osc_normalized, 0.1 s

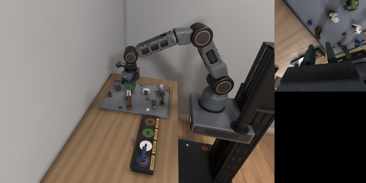R 546 117 156, -1 0 -100, -38 -93 0, 32. Base. Camera 361 884 683, 15 -80 -58, -98 -21 3

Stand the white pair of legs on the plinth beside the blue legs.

[0.050, -0.124, -0.038, -0.001, 0.002, 0.147, 0.31, 0.000, 0.000, 0.000]
